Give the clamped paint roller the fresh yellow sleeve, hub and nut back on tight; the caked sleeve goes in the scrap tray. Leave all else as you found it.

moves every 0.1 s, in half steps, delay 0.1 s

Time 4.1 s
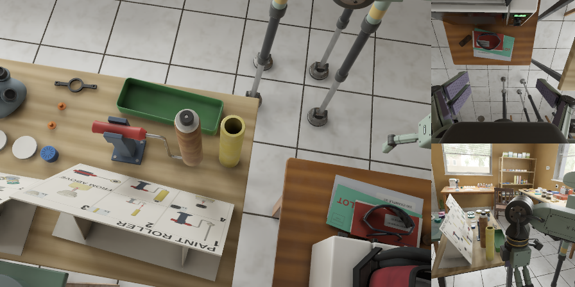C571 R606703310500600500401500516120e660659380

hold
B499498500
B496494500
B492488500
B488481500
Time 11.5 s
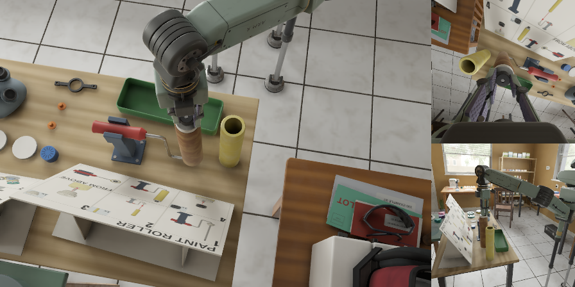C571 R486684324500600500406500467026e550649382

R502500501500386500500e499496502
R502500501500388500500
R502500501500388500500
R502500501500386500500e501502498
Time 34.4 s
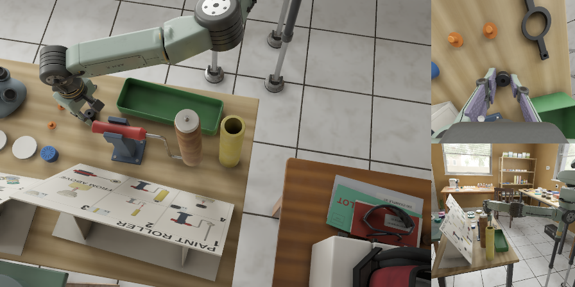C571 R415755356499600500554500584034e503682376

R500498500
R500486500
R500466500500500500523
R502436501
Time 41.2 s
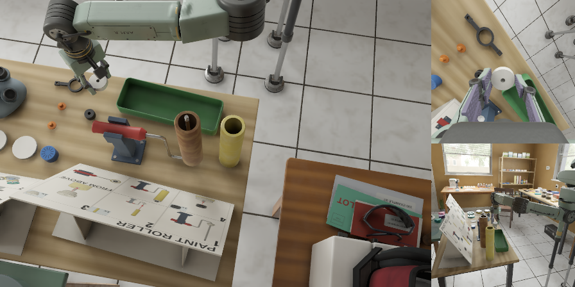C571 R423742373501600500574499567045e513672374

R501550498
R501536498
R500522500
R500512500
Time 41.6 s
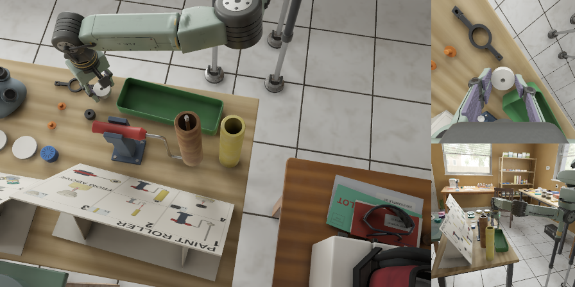C571 R423750373500600500575500566045e513677374

R500504500
hold
hold
R500500500500500500512
hold
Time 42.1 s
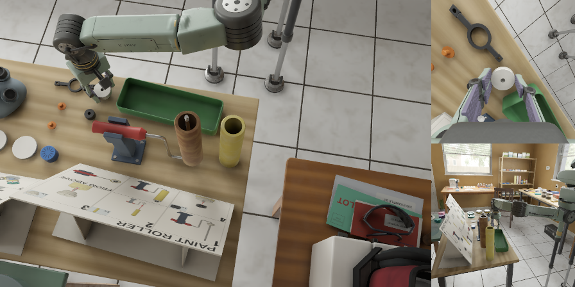C571 R423751373500600500575500566046e513677374

hold
hold
hold
hold
R500492500
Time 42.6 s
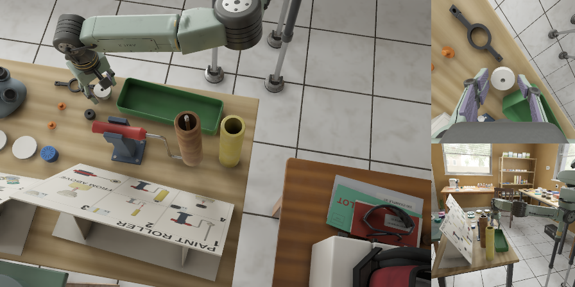C571 R423751373500600500575500566058e513677374

R500478500
R503456499498500499500
R508432498492504498500
R520420498485508494518
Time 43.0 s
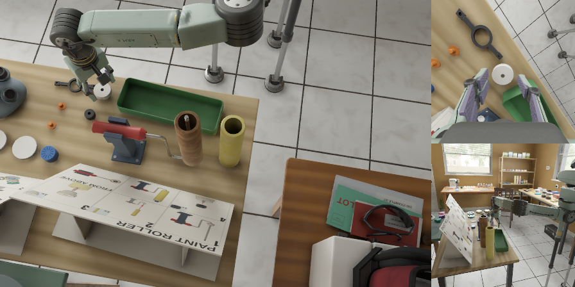C571 R424740372501600496576502565058e513672374

R533420498478512490500
R548426497472516489500e524446511
R559436494469516487500e532468505
R565442491469516487500e537464508
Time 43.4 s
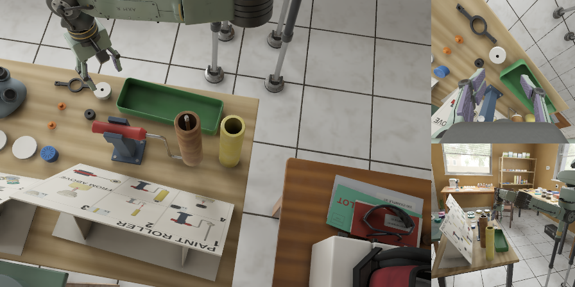C571 R433726372507597478582507557076e519661377

R568446491470516485500e540470507
R568448491470516485500e544476504
R570450487469516487500e547466511
R573452485467516486500e551468511
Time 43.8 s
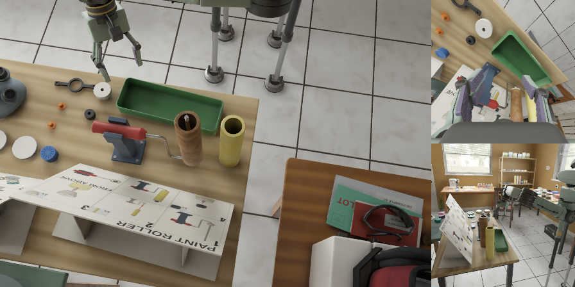C571 R448715370512589455589511544076e529654378

R573456482470516485500e554486506
R573460477470516485500e557484510
R576460472469516487500e564470521
R575462469467516486500e568480518
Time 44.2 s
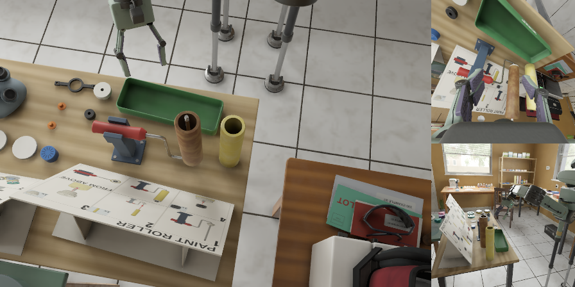C571 R464706365513575435595510531076e542649381

R572468463470516485500e568504509
R565476455471514486500e571504513
R563482446469514487500e571498520
R556490438467516486500e569518512
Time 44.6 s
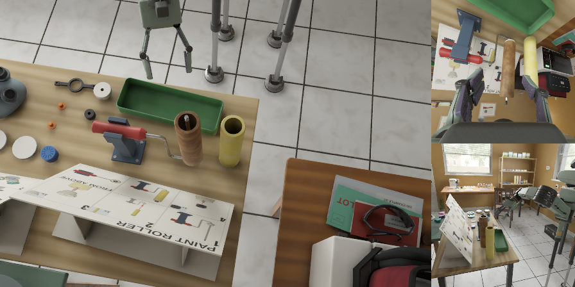C571 R478700356511557418598506518076e557649384

R545500429469516487500e561524510
R529512425474514490500e549532503
R517518427481510493500e534544494
R509524429489506496500e522544490
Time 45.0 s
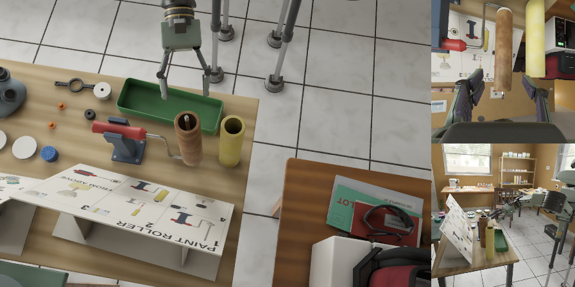C571 R485702339506539408600500507076e568656385

R505526431e513530494
R502522441
R502518448
R500514463
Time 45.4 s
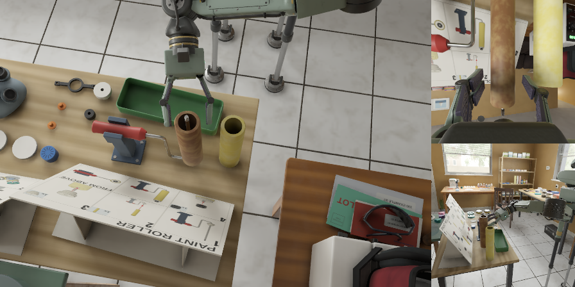C571 R486706327506537407600500506076e570661384

R501508478
R500506488
hold
hold
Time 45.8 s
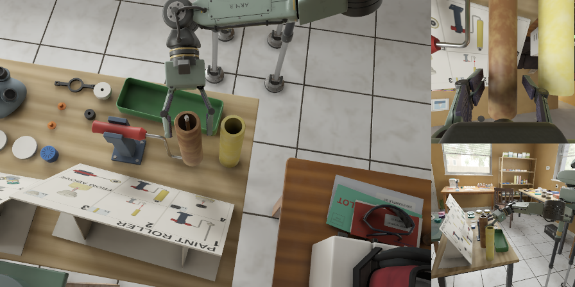C571 R486707324506538408600500506076e570662383

R499498502500500500464
hold
R500500500
hold
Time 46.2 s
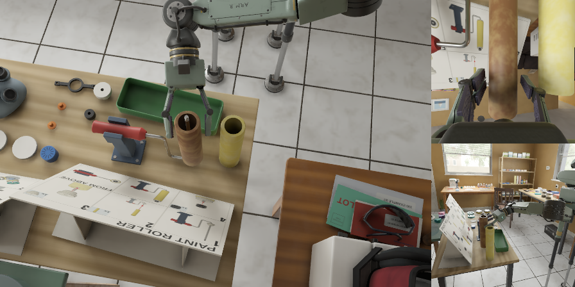C571 R486707325506538408600500506061e570662383

hold
hold
hold
hold
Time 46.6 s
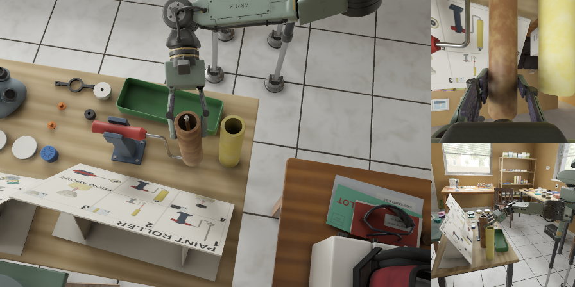C571 R486707325506538408600500506052e570662383

hold
hold
R500490500
R500478500
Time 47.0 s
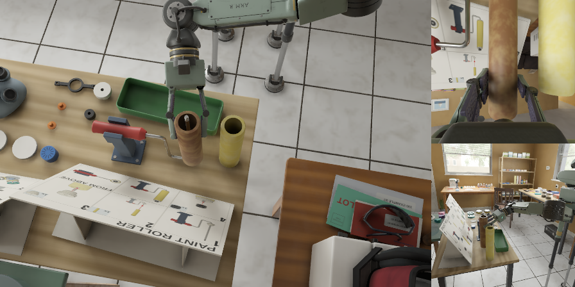C571 R486707325506538408600500506051e570662384

R500452500
R500428500e509482512
R500408500e511492509
R500394500
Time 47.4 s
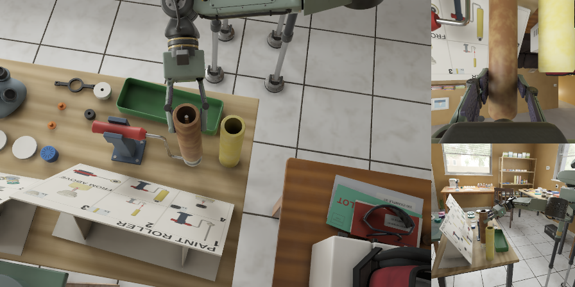C571 R486693325506538408600500506051e572659386

R500388500e504484509
R500388500e498492503
R501388498e494484506
R498390499
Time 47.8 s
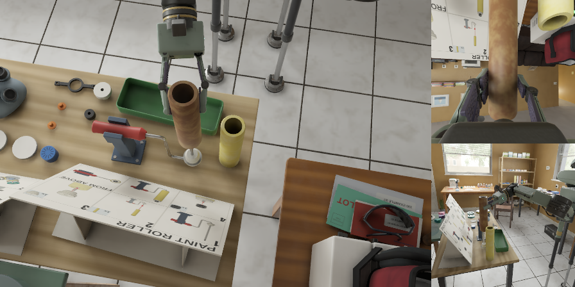C571 R487669324506539408600500506051e573655387

R497386501e484474504
R499388502e479486497
R500396500501502498500e478478501
R497400501500504496500e481466510
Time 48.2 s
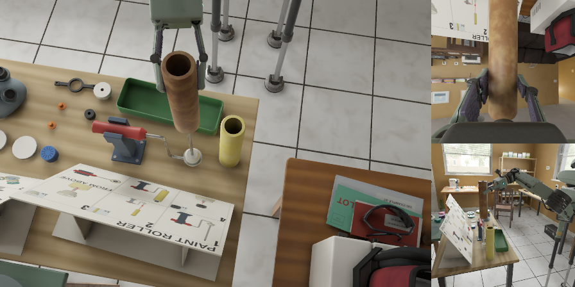C571 R486646325505539408600499505051e568650388

R490428513506512490500
R482462524513518482500
R475500532515522478500
R472528537517524478500
